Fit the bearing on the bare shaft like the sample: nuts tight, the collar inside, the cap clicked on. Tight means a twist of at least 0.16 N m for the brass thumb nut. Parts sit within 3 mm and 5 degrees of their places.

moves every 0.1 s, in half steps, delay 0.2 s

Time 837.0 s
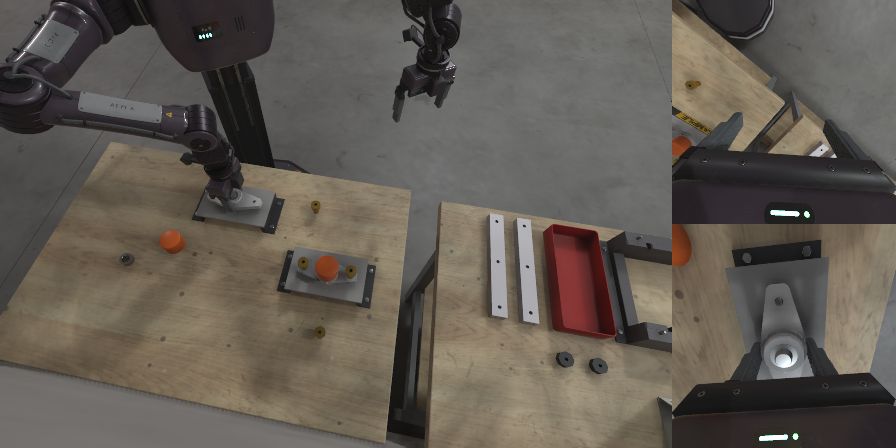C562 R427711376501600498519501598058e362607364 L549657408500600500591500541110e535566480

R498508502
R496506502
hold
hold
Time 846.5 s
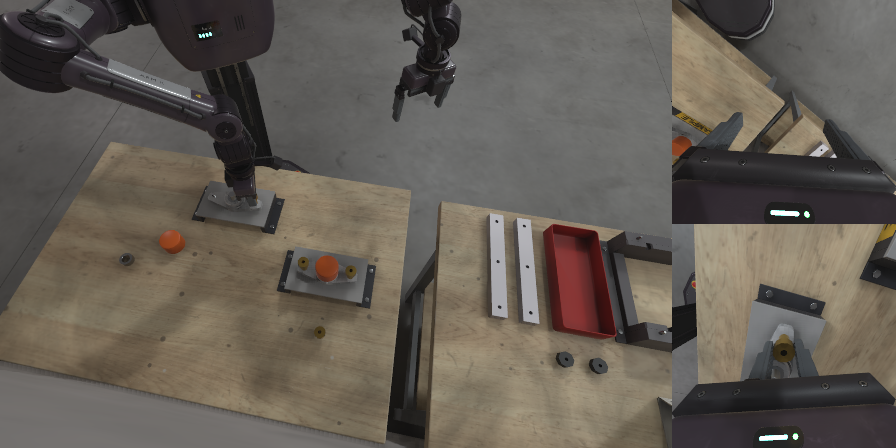C562 R441704373500600501516501401027e383588368 L549657408500600500591500541110e535566480

hold
hold
R498498502502544500500
R498498502500586500500
R498498500500600500500
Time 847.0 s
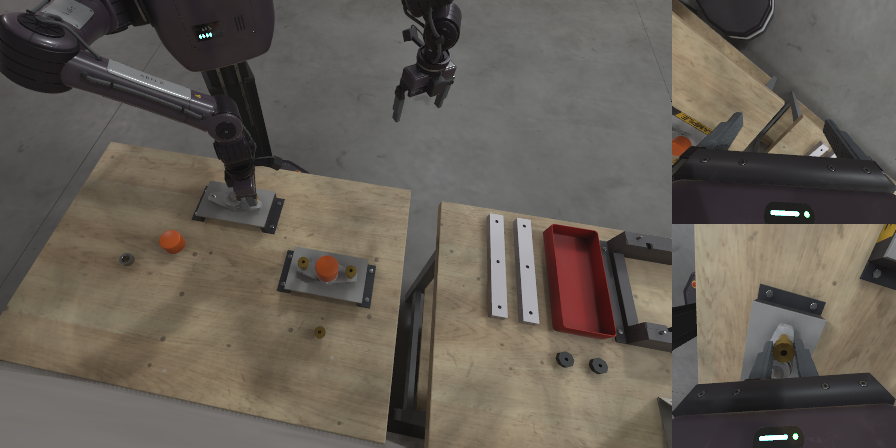C562 R441704373500600501511501401027e382589367 L549657408500600500591500541110e535566480

R498498500500600500500
R498498500500600502500e494524494
R498498500500602502500
R498498500500602500500
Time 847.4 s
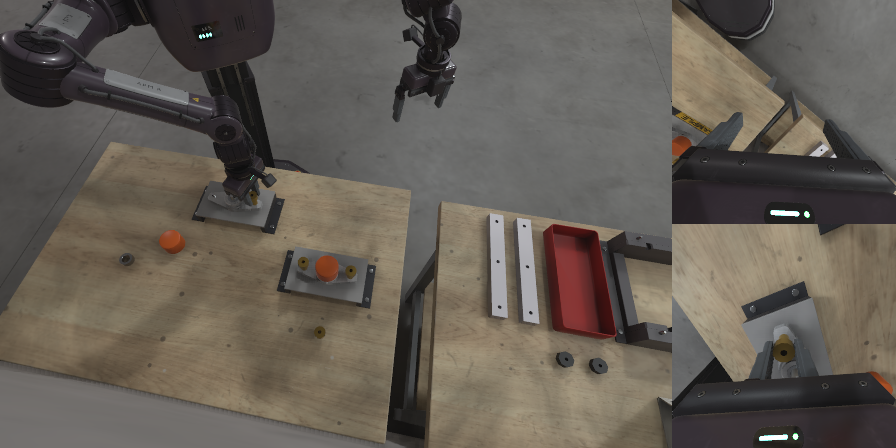C562 R441704373500600501439501421027e379595365 L549657408500600500591500541110e535566480

R498498498500600500500
R498498498500600502500e494520496
R496498498500600502500
R496498498498600502500
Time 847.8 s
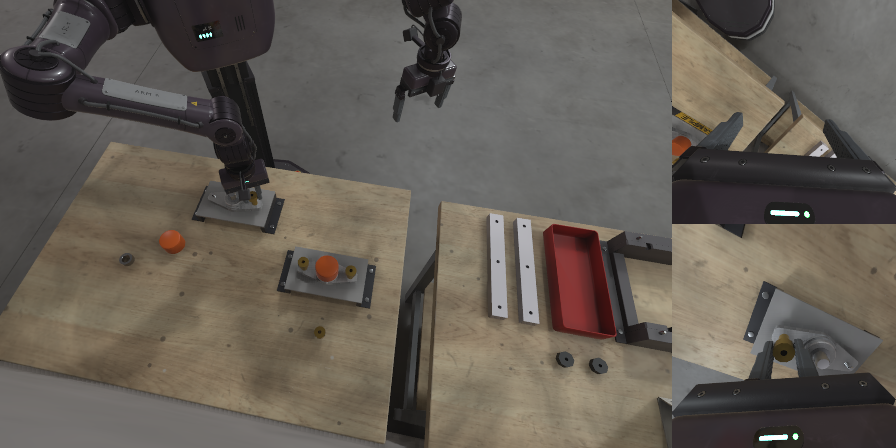C562 R442704373500600502401500487027e376601364 L549657408500600500591500541110e535566480

R496498498498602502500
R496498498500602502500e500520500
R494498498500600502500
R494498498500600502500e500510500
